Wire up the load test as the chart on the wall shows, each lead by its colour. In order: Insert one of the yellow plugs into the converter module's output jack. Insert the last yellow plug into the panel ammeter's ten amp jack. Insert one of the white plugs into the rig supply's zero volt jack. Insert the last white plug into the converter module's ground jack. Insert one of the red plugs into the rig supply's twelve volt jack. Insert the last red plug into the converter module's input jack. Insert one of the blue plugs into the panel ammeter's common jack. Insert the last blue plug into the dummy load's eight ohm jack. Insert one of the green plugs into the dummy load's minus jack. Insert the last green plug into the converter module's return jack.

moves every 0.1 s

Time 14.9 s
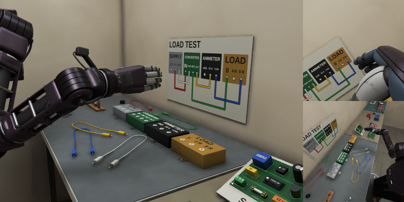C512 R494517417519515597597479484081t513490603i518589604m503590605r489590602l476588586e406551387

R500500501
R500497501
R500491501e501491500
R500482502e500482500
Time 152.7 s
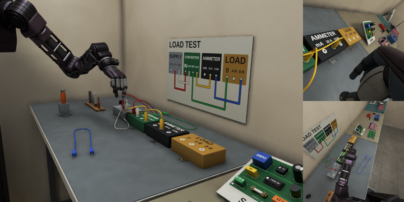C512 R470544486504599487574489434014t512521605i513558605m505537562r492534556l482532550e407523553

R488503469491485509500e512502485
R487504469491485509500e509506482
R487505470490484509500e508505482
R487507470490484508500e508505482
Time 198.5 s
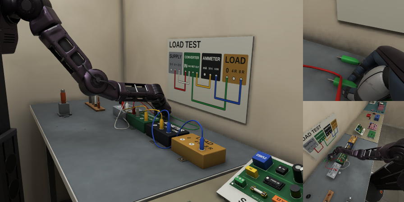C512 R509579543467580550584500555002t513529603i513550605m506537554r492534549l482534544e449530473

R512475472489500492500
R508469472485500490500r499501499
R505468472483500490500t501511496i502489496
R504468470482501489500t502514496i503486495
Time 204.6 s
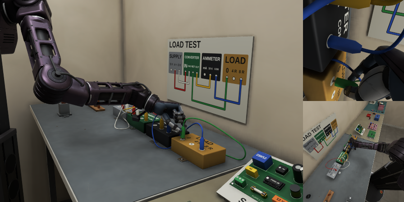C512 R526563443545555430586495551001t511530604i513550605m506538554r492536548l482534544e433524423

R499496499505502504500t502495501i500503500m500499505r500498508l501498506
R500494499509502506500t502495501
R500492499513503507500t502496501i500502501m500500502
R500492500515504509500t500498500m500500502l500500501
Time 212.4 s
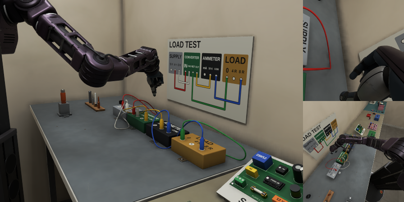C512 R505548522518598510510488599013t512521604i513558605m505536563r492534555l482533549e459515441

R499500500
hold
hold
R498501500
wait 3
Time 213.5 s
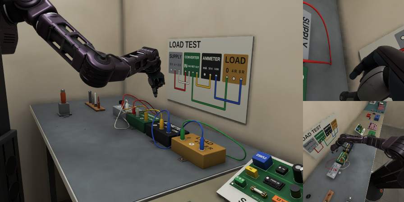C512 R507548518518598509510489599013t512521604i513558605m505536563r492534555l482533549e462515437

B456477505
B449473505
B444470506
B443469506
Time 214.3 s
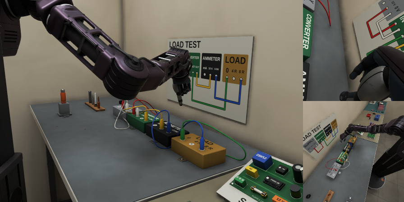C512 R530548479518598511507488599013t512521604i513558605m505536563r492534555l482533549e486515398

B475486503
B487493502
hold
hold
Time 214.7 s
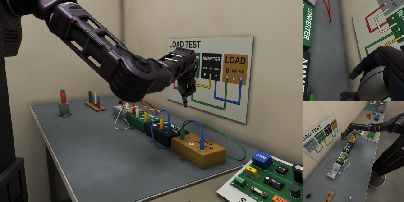C512 R532548476518598510506488599013t512521604i513558605m505536563r492534555l482533549e490515392

hold
hold
hold
hold
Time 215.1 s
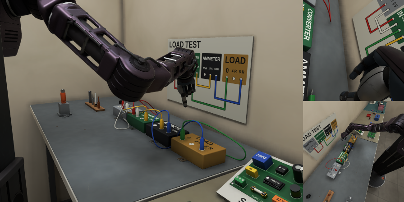C512 R532548476518598510506488599013t512521604i513558605m505536563r492534555l482533549e490515392

hold
hold
hold
hold
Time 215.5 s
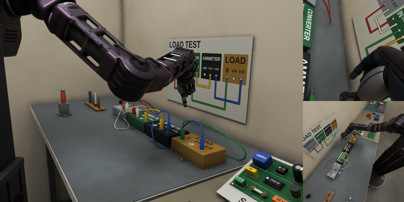C512 R532548476518598510506488599013t512521604i513558605m505536563r492534555l482533549e490515392

R501511499499496502500t500506500i500496500l501499501
R502523498498491504500
R503530497496487505500i500496500
R504530497495484506500t500505500i500496500
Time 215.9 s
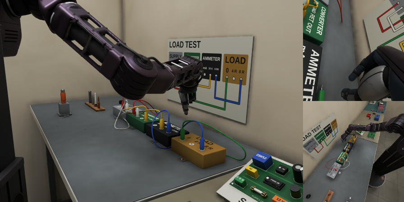C512 R533557475511599509494492599006t513527605i513554605m505536563r492534555l482532550e492515394

R503529497494482506500t500504500i500496500
R502526498494482506500t500504500i500496500
R500526498494484505500t500503500i500495500
R500527498495486504500t500503499i500497499
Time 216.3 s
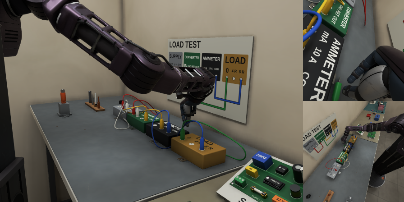C512 R534568473502600502471499596000t513531605i513549605m505536563r492534555l482532550e496513404

R499527498497492502500t501508497i501492497m500500498r500500499l500500498
R498525498498497501500t500503499i500497499m500500499r500500499l500500499
R498518499t501507498i501494498m500500498l500501499
R499512500500499499500t501505499m500500497r500500497l501500498
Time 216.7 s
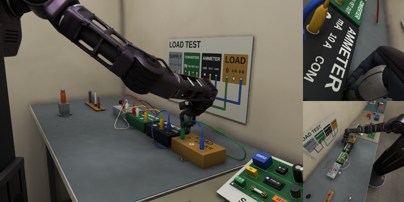C512 R534577473500600500466500594000t513535603i514545604m505537561r492534554l482533549e495515411

R502505502502498497500t501509497i502491497l501500498
R505502504503496494500t500501500i500499500m500500497l501500498
R508499506504495492500t500505498i500495498m500500497r500500498l500500498
R510499507505494490500t499496501i499503501m500500504r500501503l500500503
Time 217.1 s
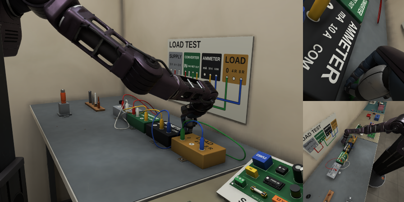C512 R537578475508600505460499592000t513535603i514544604m505537557r492534551l483533546e495515413

R511499508505493490500m500500502l500500503
R510500508504494490500t500497501m500500502l500500503
R509500507504495491500m500500502r500500501
R506498505503496493500m500500502
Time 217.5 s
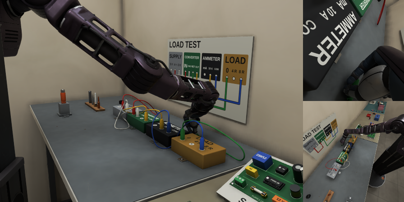C512 R542579478520597512453499588000t513532604i514547605m505536561r492534555l482533550e495515416

R502492502501500497500
R500487500499505501500t500494500i499506500m500500501
R499487499497510505500t500490500i499510500
R500489499497514508500
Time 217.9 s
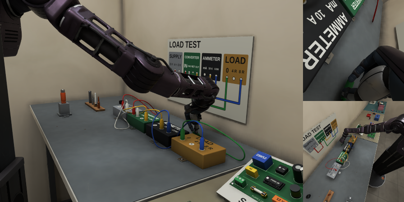C512 R542575478518598509460499592007t513525605i513554605m505536562r492534555l482533550e496514414

R501492499497517509500t500494500
R501493499497517509500
R501494499497517509500
R501494499498517510500
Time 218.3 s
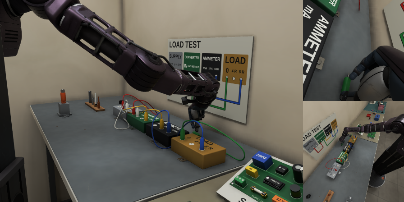C512 R543572477506600501483500599013t513521605i513557605m505536562r492534555l482533550e497513413

R501495499499517510500
R501495499499517510500
R502496498500516509500
R502496498501516509500
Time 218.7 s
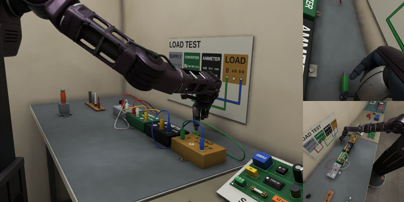C512 R543570476493600501507499600013t513521605i513557605m505536562r492534555l482533550e497513412

R502497497501517510500
R502497497502517510500
R502497497502517510500
R502497497503516509500
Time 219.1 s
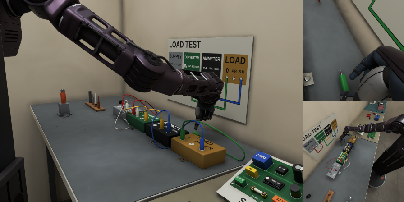C512 R544569475479598507530500595013t513521605i513557605m505536562r492534555l482533550e496513411

R503497497503516509500
R503497497504517509500
R503497497504517508500
R502498496505517508500
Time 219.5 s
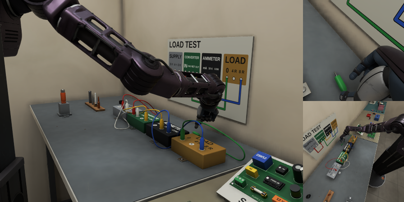C512 R546568474470594518551500586013t513521605i513557605m505536562r492534555l482533550e495515408

R503498496506517508500
R503499496506517508500
R504498496506516507500
R503499495507516507500e494505492
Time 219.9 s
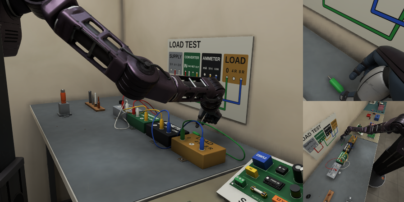C512 R548568473466588533570500571013t513521605i513557605m505536562r492534555l482533550e493517405

R504499495507517507500
R505499495507517506500
R505500495507514505500
R503500496506511503500
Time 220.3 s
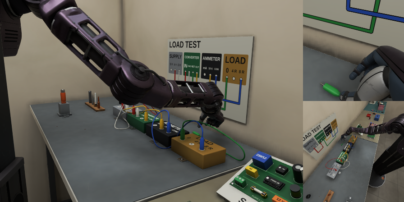C512 R550568471467582547583500556013t513521605i513557605m505536562r492534555l482533550e489520402

R502500498503507502500
hold
R499499500500500500500
hold
hold
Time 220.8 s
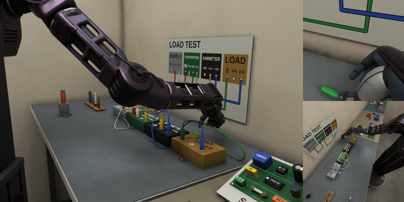C512 R550567471469580552586500552013t513521605i513557605m505536562r492534555l482533550e488521401

R494506507500502500500
R490513514500504499500
R488518517500507499500
R489519515500507500500
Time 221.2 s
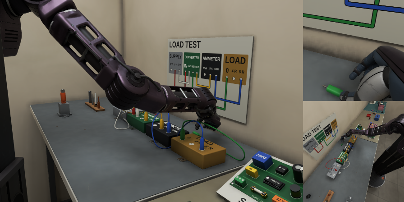C512 R548571474471580553587500549013t513521605i513557605m505536562r492534555l482533550e486523403

R492518511500505500500
R495516507
R497511503
R498507501
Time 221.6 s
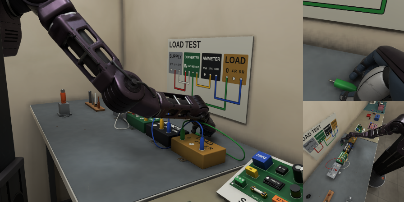C512 R546578478474580554590500543013t513521605i513557605m505536562r492534555l482533550e484526406

R498503500
hold
hold
Rt499505500i500496500
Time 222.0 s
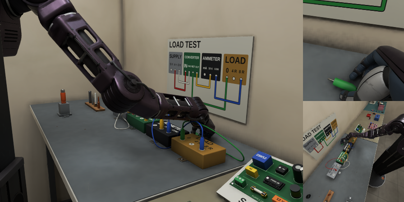C512 R546579478474580554590500543012t513522604i513557605m505536562r492534555l482533550e483526407

hold
Rt499505500i500495500
Rt499505500i500495500
R499500501500501500500t499505500i501495500
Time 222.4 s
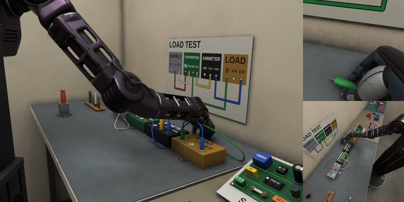C512 R546579478474580554590500543006t514526605i513553605m505536562r492534555l482533550e483526407

Rt499505500i501495500
Rt499502499i500498499
R499501501t499508497i501493497m500500499l500500499
Rt500514495i502487495m500500497r500500497l500500498
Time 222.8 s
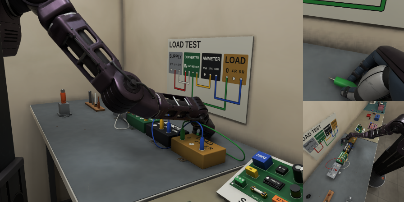C512 R546579478475580555591500542003t514528605i513550606m505536562r492534555l482533550e483527407

Rt500517494i502485494
Rm500500497l501500498
Rm500500497r500500498l501501498
Rr500500498
Rm500500497r500500498l500500498
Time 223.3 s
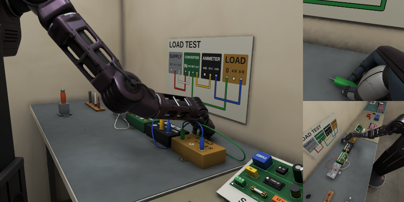C512 R546579478475580555591500542001t514529604i513549605m505537557r492534551l483534546e483527407

hold
Rm500500497r500500498l500500498
R499494500
R498482500499500499500
R497471498498499495500t500513496i502488496m500501498r500501498l500501499
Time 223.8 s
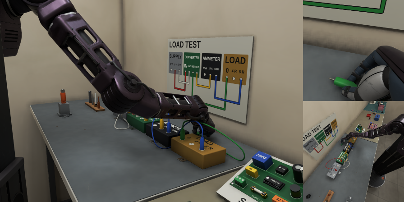C512 R546578478475580555591500542001t514529604i513549605m505537554r492534549l482533544e483526405

R495466496495498490500t500508498i501493498
R493467494493498486500t500506498i501494498
R493469494491499484500t500508497i501492497r499501499l500501499
R492472494491499483500t501510497i502490497
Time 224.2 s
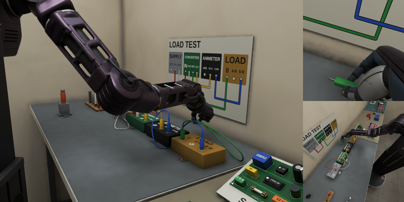C512 R544564475488588546589488545002t513529604i513550605m505538553r492535547l482535543e482525396

R492475493490499483500t501511496i502489496
R492479492490500483500t501510497i502490497r500501500
R492481492490500484500t500508498i501492497
R492483492489501485500t500506499i500493498
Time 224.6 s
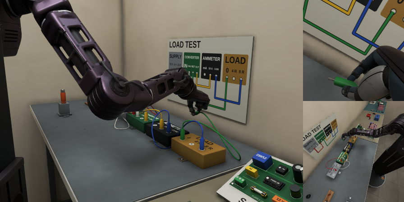C512 R543556472507593536585475547002t514529604i514550605m505538553r491536547l482535543e478527392

R492484492488501486500i501493498m500500501r500500501l500500501
R492485492488501486500t501507498
R492487492488501487500l500499501
R492488492488502488500
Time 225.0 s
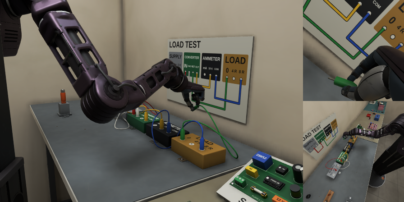C512 R540549467529594519579466551002t514529605i514550606m506538554r492536548l482535544e475528390

R492489492487503489500
R493490493486503490500
R493491493485502491500
R493491493485502493500
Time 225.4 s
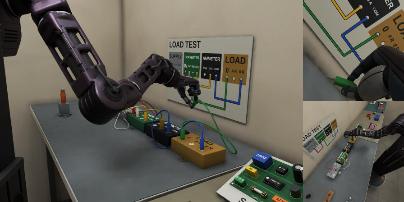C512 R538545463543591500576464555002t514529605i514550606m506538554r492536548l481534544e474528390

R493492492484502494500
R493492493484502494500e512493501
R493494493483501495500e509496504
R495493494484501495500i501492497e483519523
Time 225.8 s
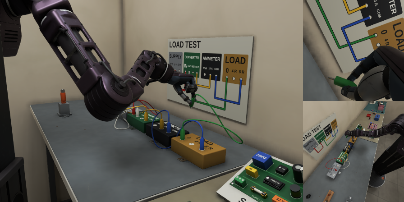C512 R536542459550584479574471560002t514529605i514550606m505538554r492536548l481534544e477527391

R495494495483501496500t501506498i501493498e456540545
R493496496482500497500t501507498i501492498e451538553
R493497496481500498500t501509497i501491497e460525548
R495497495481500498500t501510497i501489496r500500499l501501499e473514538
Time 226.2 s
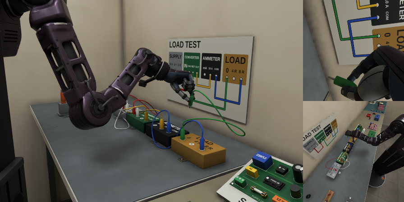C512 R534540457553575460574483566002t514529604i514550606m506538554r492536548l481534544e461540408

R496498495481499498500t501509497i501491496m500500499e480508531
R497498497483498499500t500507498i501493498e487505522
R498498498486499499500t500506498i501494498e492502515
R498499499490499499500m500500501r500500501l500500501
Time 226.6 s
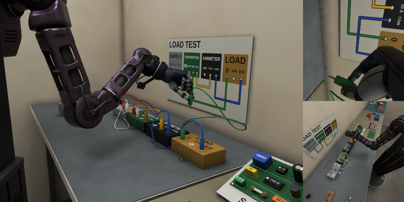C512 R533539454555563445572497569002t515529604i513550605m506538553r492536547l482535543e454542418

Ri501493498
Rl500499501
hold
hold
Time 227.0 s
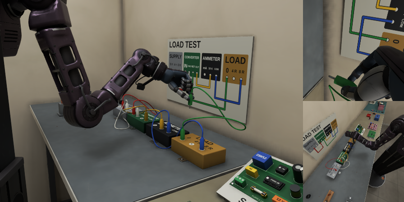C512 R533539454556560442572500570002t515529604i513550605m506538554r492536548l482534544e454542418

hold
hold
Re498500504
R499499500
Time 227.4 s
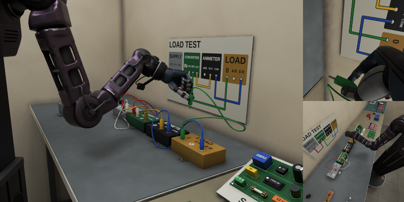C512 R533539454556560442572500570002t515529604i513550605m506538554r492536548l482534544e454542419

hold
hold
B503501500
B510505498
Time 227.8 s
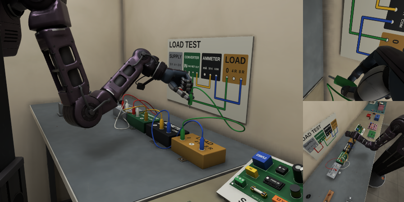C512 R533538454556560443572500570002t515529604i513550605m506538554r492536548l482534544e453542420

B520511496
B531518494
B542523493
B549527491
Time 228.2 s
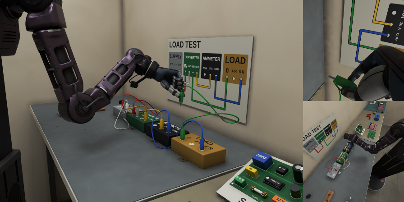C512 R525538466555560442573500568002t515529604i513550605m506538554r492536548l482534544e446542430

B555530490
B557531490
B558531490
B557530489
